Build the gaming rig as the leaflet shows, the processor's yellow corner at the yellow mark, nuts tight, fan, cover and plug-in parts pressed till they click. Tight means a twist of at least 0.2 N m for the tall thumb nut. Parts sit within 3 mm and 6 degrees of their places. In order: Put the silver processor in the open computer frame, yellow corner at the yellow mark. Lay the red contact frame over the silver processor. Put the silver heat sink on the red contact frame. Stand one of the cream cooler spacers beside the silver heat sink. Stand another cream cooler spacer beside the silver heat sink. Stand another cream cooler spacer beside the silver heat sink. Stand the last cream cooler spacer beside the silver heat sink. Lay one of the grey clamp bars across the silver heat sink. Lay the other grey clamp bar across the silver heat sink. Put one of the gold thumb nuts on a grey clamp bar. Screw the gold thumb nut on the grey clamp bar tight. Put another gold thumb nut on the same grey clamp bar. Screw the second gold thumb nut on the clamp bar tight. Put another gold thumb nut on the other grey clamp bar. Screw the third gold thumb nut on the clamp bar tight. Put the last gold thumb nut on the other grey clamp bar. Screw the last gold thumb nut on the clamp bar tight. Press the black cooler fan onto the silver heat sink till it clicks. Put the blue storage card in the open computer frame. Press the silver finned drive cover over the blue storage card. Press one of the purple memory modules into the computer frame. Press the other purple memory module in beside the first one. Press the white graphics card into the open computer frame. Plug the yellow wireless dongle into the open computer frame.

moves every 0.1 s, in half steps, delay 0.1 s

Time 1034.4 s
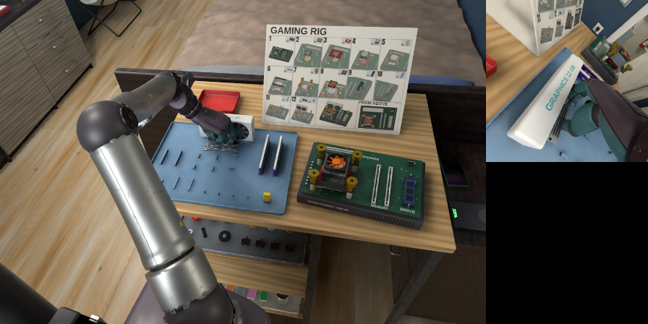C547 R467685444500600500599500487023t515529625i523569625m506564625r490540566l478539560e434598363

Rt500504500i500495500m500495500
Rt500505500i500495500m500495500
Rt500505500i500495500m500495500
Rt500505500i500494500m500495500
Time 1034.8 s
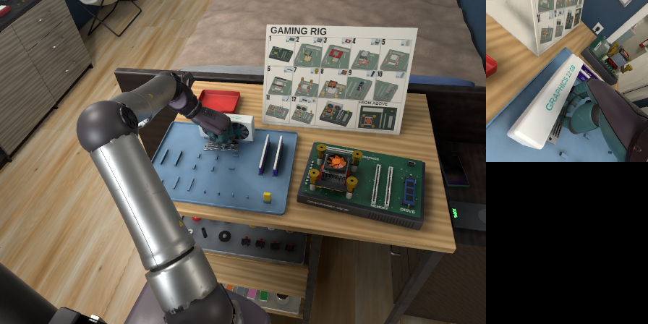C547 R467685444500600500599500487011t515534625i524563626m506557626r490540566l478539560e434598363

Rt500505500i500494500m500495500
Rt500505500i500494500m500495500
Rt500497500i500502500m500507500
Rt500482500i500515500m500521500
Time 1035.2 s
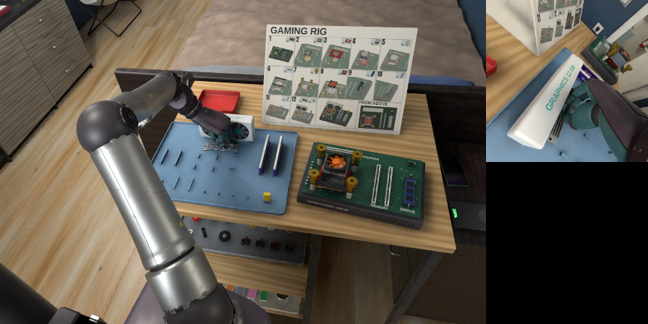C547 R467685444500600500599500487000t515540625i524556626m506552626r490540566l478539560e434598363

Rt500470500i500526500m500527500
Rt500463500i500534500m500534500
Rt500468499i500529500m500532499
Rm500522499
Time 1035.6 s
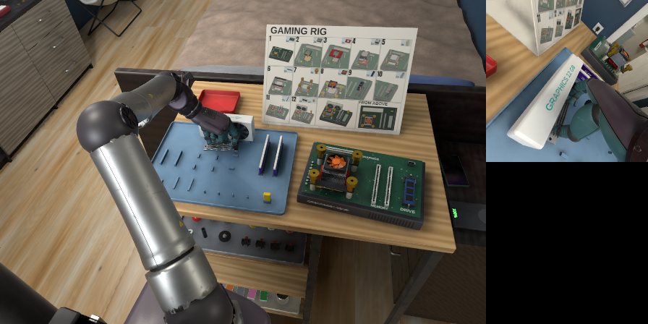C547 R467685444500600500599500487066t515506626i524588626m506586626r490540566l478539560e434598363

Ri500509499
hold
Rt500499500
R501510497
R501520497
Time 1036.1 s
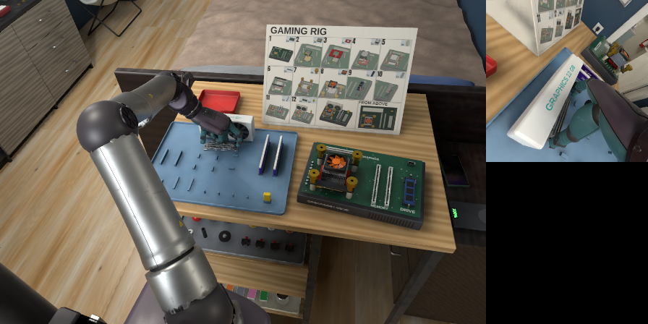C547 R467685444500600500599500487095t515492624i524602625m506602625r490540566l478539560e434598363

R501522497
hold
hold
hold
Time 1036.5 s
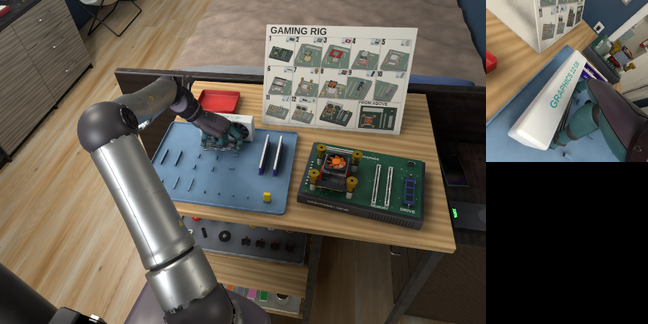C547 R467688444500600500599500487095t515492624i524602625m506602625r490540566l478539560e433599364

Rt500505500i500495500m500495500
hold
Rt500505500i500495500m500494500
Rt500505500i500495500m500494500
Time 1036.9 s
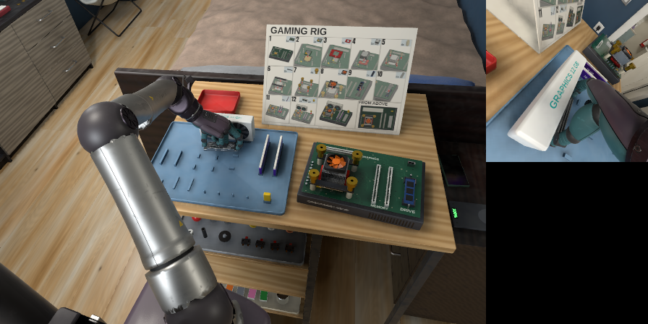C547 R467688444500600500599500487087t515496624i524598625m506599625r490540566l478539560e433599364

Rt500504501i500498501m500497501
Rt500508502i500497501m500496501r500500498l501501498
Rt500510502i500497501m500495501r500500497
Rt500509501m500494500l501501497
R495502496r500500497
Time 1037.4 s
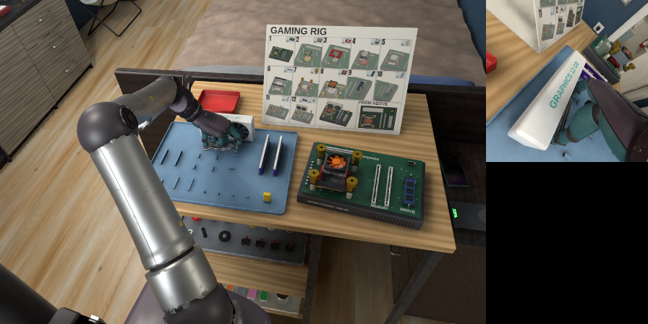C547 R467688444500600500599500487083t515498625i524595626m506598625r490540564l479540558e433599364

R486502492500504500500r500500497l500500498
R477502488500508500500t500507501r500500497l500500498
R470502485500510500500
R471502483500510500500t500508501m500494500r500500497l500501498
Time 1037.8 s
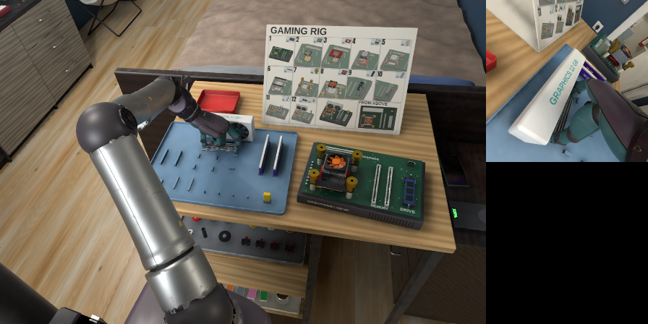C547 R465688443500600500599500486083t515499625i524595626m506599625r490540561l479540555e433599364

R469502484500508500500
R473502486500508500500r500501497l500501498
hold
Rl500501498
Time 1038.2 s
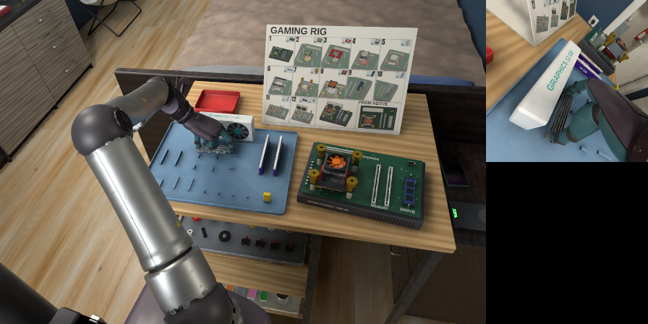C547 R460688441500600500598500480083t516499625i524596626m506599625r490540558l478541553e431600363

Rr499501499
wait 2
R496502493r500502499
R495502491
R494502490
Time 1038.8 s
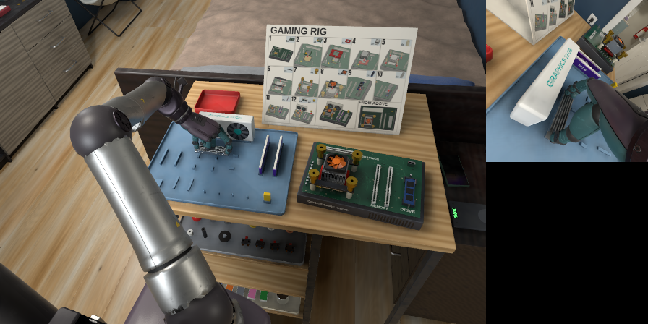C547 R460688441500600500598500479083t516499625i524596626m506599625r490542556l478542551e430600363

hold
hold
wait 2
R500498496t498504500i500498500m500496500r500499502l500499501
R500488496t498498500i500502500m500499500r500498506l501499503
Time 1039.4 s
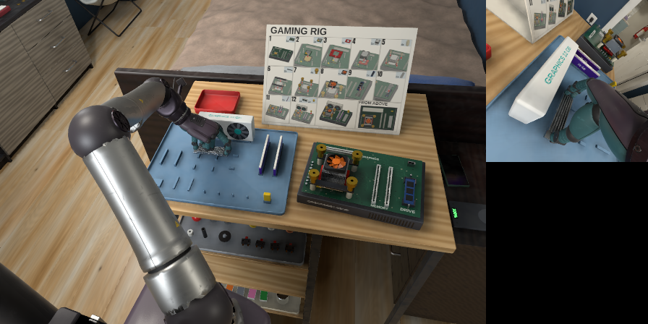C547 R459688440500600500598500479083t517499625i524596626m506599625r490543556l478542551e430599362

R500478496t498494499i500504499m500501500r500499506l501498507
R501470497m500502500r500498508l501498506
R502470499m500502500r500499505
R502480499r500499503l500500502
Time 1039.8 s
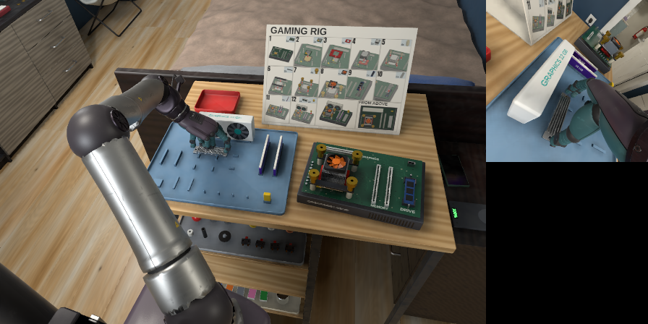C547 R459685440500600500598500479090t515494624i524599625m506600625r490541564l479539558e430598361

R502488499r500500501
Rl500500501
hold
hold
hold
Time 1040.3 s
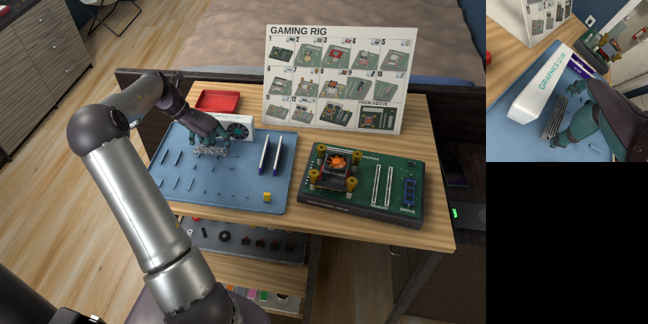C547 R459683440500600500598500479092t515493624i524600625m506600625r490540566l479539559e431597361

Rt500499500i498501500m500494500
Rt501498500i496503500m499472494
Rt500496499i493505499m499450472
Rt500496499i493504499m500453457
Rm502474461
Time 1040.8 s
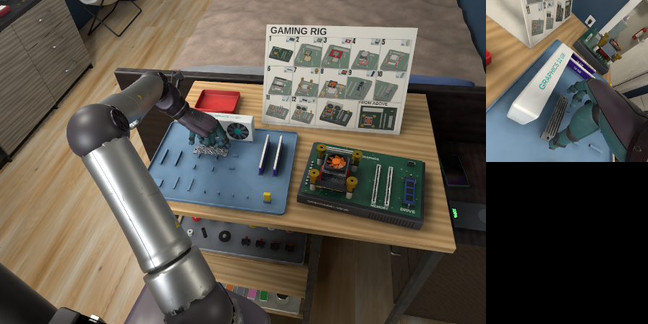C547 R459683440500600500598500479076t515490624i518604624m503558608r490540566l479539559e431597361

hold
Rm500498493
Rm500500495
R501498497500498500500t501505501i500495501
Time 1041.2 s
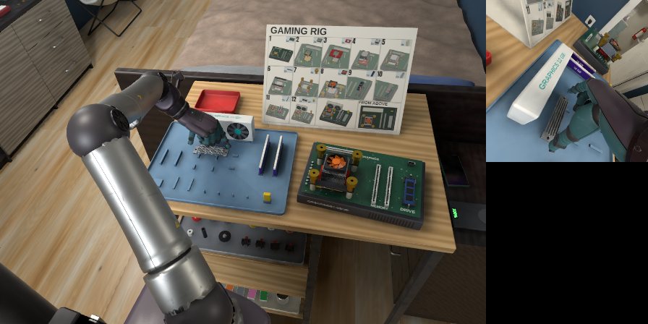C547 R459683440500600500598500479071t515488623i515605624m506543578r490540566l479539559e431597361

R500496496500486500500t500511501i500488501
R500492496500472500500t500514501i500488501
R499488494500460500500t500513500i500491499
R499486491502456499500t500512500i500490500
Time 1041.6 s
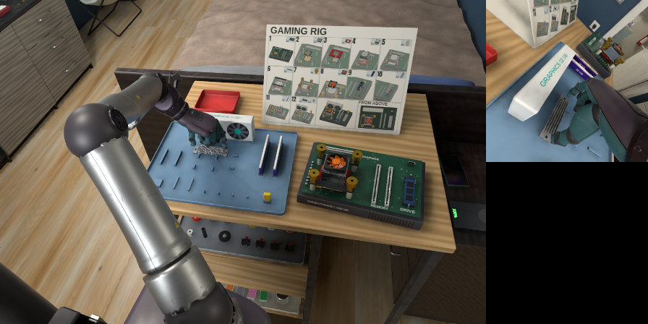C547 R459682440500600500599500488052t515501624i515592626m506544574r490540566l479539559e431596359

R499486491502456499500t500512500i500488500
R498488489502456499500t500513500i500488500
R501488490502456499500t500511500i500489500
R500488488502456499500t501510499i501490499m500500499r500500499l500500499
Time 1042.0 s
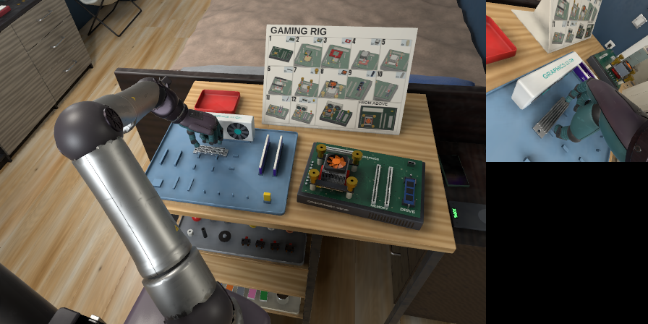C547 R458680438501600500599499514031t515516624i515578625m506544574r490540566l479539559e432590353

R498486489502456499500t500501500i500496500m501500500r500500501l501500500
R498486489502456499500t500502499i500495499r500500501
R499488491502456499500t501517496i502481495m500500498r500500498l500500499
R499488491502456499500t500500501i500501500m499500500r499500500l500500501
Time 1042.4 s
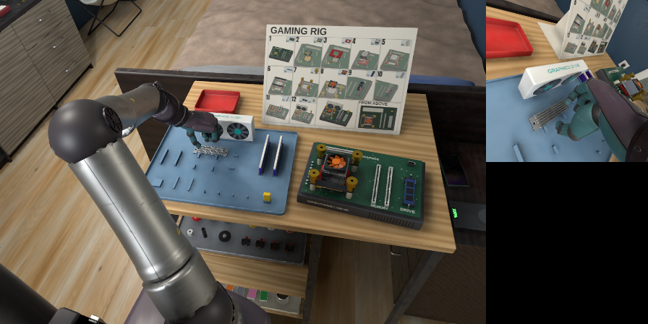C547 R458678437501600501592498539021t515521624i516570625m507544574r490540566l479539559e435584346

R500488493502456499500t500496501r500500501l500500501
R500486493502456499500r500500501l500500501
R501488495502456499500m500500501
R501488497502456499500
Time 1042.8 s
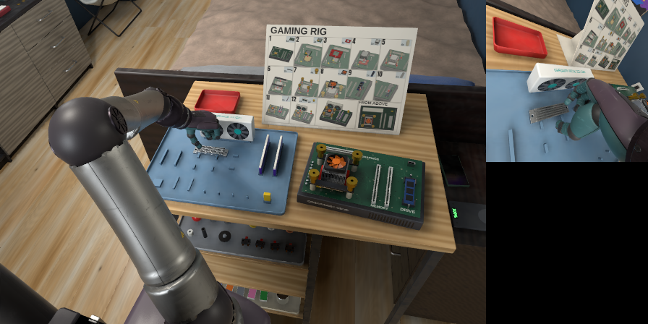C547 R458677436501600502579498561022t515521624i516572625m506544574r490540566l479539560e440580341

R503488501502456499500i499501500
R501486502500456500500
R504486502500456500500
R503486505502456499500
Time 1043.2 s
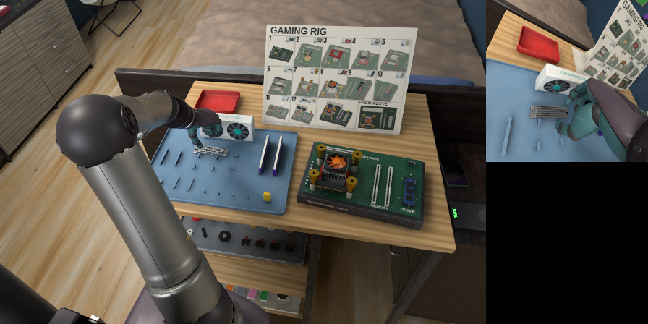C547 R458675437501600503561497580023t515521624i515573625m506544575r490540566l478539560e445576337

R504488507502456499500
R502488508502456499500
R503488510500456500500
R505488509502458499500
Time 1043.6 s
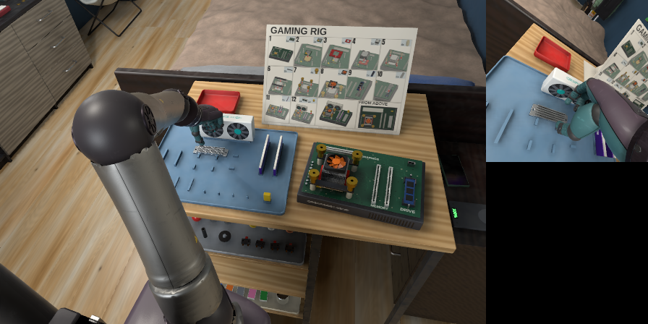C547 R458673438501600503538496592023t515521624i515573625m506544575r490540566l478539560e452574336

R504490507503470501500
hold
hold
R502498499
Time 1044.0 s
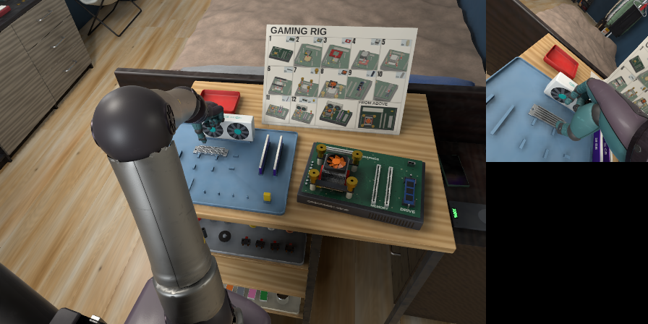C547 R459672440501600504523496597023t515521624i515573625m506544575r490540566l478539560e459573336

R502498499500500500500
hold
R501510497
R502530496
R502554496
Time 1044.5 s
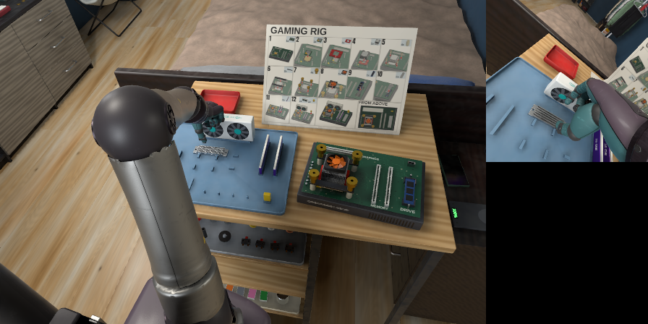C547 R459673440501600504522496597023t515521624i515573625m506544575r490540566l478539560e459573336

R503572498
R501574497
R501568497
R501548497
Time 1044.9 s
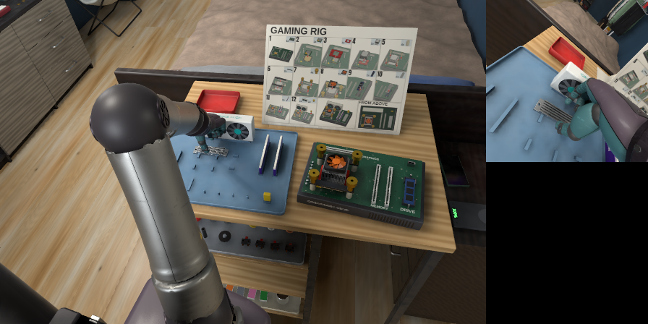C547 R459684440501600504522496597023t515521624i515573625m506544575r490540566l478539560e455576342

hold
R502508496500500500500
hold
R501498497
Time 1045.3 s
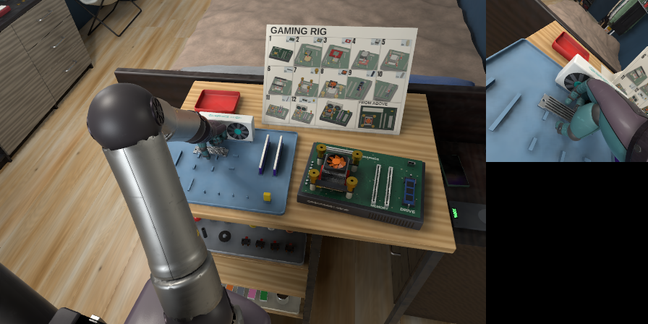C547 R459689440501600504522496597023t515521624i515573625m506544575r490540566l478539560e452578345

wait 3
Rt500505500i500496500
hold
Ri500496500
Rt500504500i500496500
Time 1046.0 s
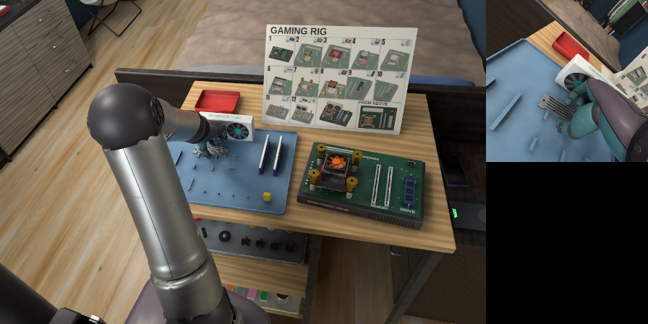C547 R459689440501600504522496597018t515524624i515571625m506544574r490540566l478539560e452578345

Ri500496500
Rt500503500i500496500
Rt499500500i500499500
Rt500510497i501490497m500500498r500500499l500500499
Rt502520494i503480494m500500497r500500497l501500497
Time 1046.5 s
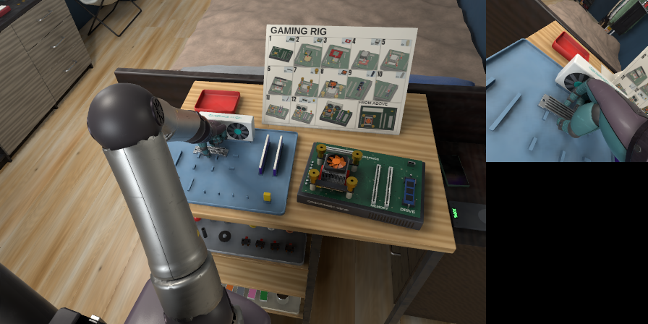C547 R459689440501600504522496597014t515527624i515568626m506544574r490540566l478539560e452578345

Rt503527490i504474490m500500497
R501496497m500500497r500500497l501501497
R501492497t503527490i504474490m500500497r500500497l501500497
R502486499m500500497l500500498
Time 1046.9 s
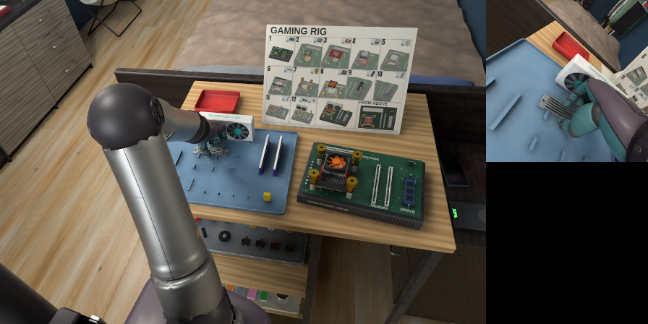C547 R459689440501600504522496597011t515529624i516566625m506544571r490540563l479539557e452578345

R502480499m500500497r500500497l500500498
R501482497m500500497l500500498
Rt503525491m500500497r500501497l500501498
hold
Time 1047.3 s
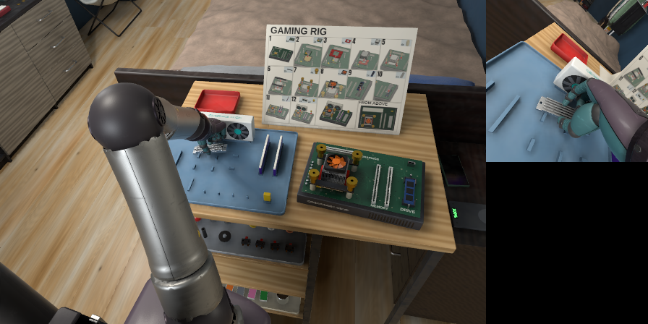C547 R459687440501600504523496597010t516530624i520566625m506544567r490540560l479540554e453577344

Rm500500497r500501498l500501498
hold
hold
R502500499500508500500t504525490m500501499r499501499l500501499
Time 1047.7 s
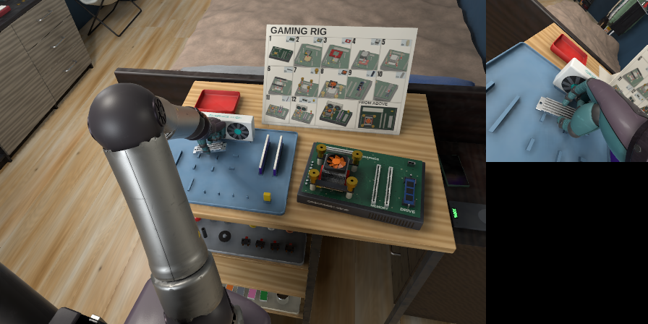C547 R459686440501600504523496597010t516530624i520566625m506544564r490541557l478541552e454577344

R502504499500514500500
R500510500500514500500
R500512500t505526490i499473489r500501499
R502508499
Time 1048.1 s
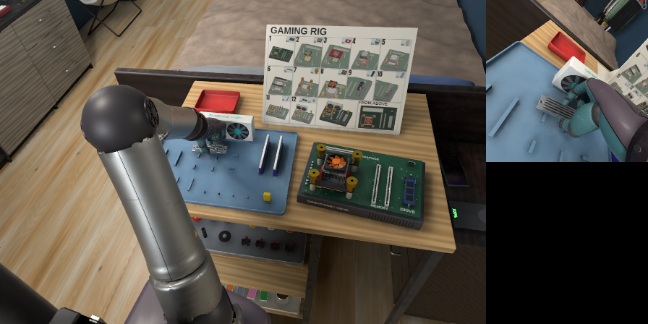C547 R459687440501600504528496596011t516530624i521566625m506545563r490542556l478542551e450578344

hold
R502500496i505475490r500501500
hold
hold
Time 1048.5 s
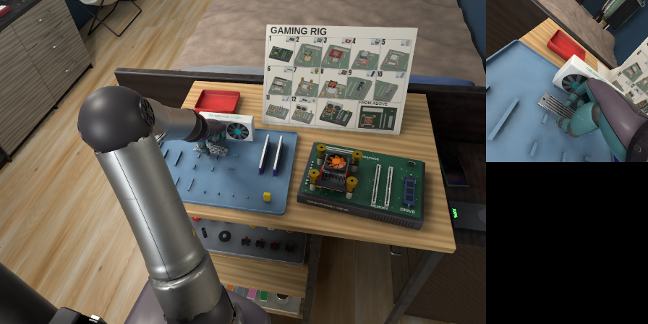C547 R459688440501600504529496596011t518530624i516566625m506545563r490543556l478542551e449579345

Rt502526491i501474490
Rt501513496i500486496
Rt501500500i501500500
Rt500497500i503502500
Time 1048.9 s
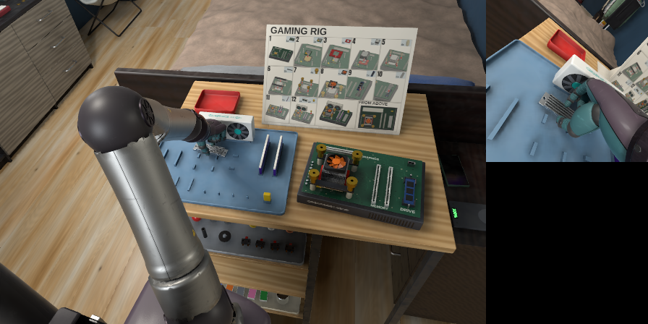C547 R459688440501600504529496596011t518530624i515566625m506545563r490543556l478542551e449579345

R501498497t500497500i501503500
Ri501502500
hold
R501502497t499497500i499499500m500499504r500499502l500499501
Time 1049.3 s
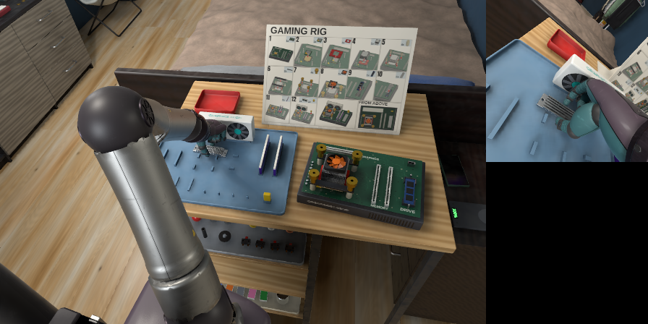C547 R459688440501600504529496596016t518526624i518570625m506545563r490543556l478542551e449579345

R501506497t498497500i498500500m500498507r500498506l501498505
R501508497t497497500i497500500m500498507r500499504l500499504
R502506499i498501500m500500506r500497504l500500504
Rm500501504r500498504l500499504
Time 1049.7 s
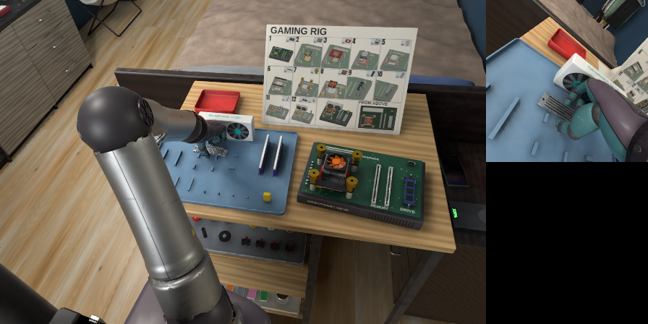C547 R459689440501600504529496596018t517524624i516570625m506543570r490542561l478540555e448579345

Rt498499501m500500502l501498503
Rm500500502l501499503
Rm500500501r500501501
Rt498504500i499495500m500501502r500501502
R502502496t498505500
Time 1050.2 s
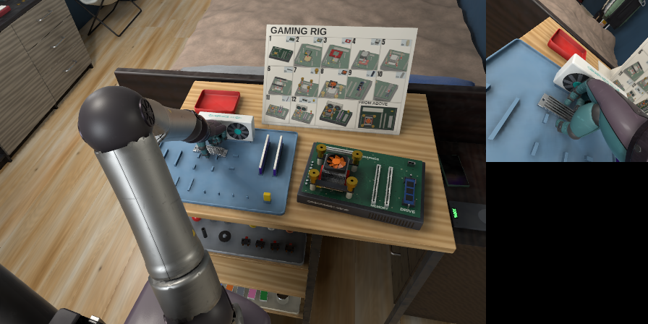C547 R459689440501600504529496596019t516523624i516571625m506543573r490540565l479539559e449579345

R502500496t499505500i500495500
Rt499506500i500499500
R503498498t499507500
R503494498t499507499
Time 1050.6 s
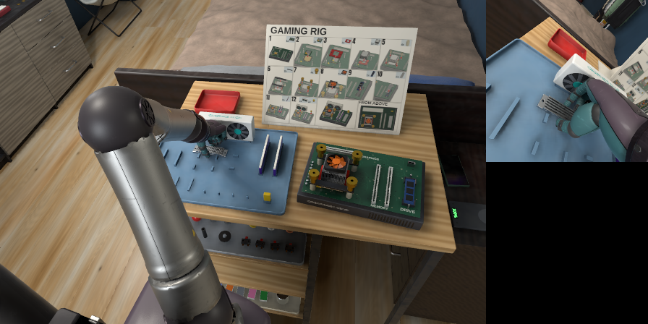C547 R459689440501600504529496596015t516525625i515567626m506544574r490540566l479539559e449579345

R503490498t499503499i500497499
R502482499t501511497i502486497m500500498r500500499l500500499
R501476497t502520493i504476492m500500497r500500497l500500497
R501480497t503529489i505470488m500500497l501500497
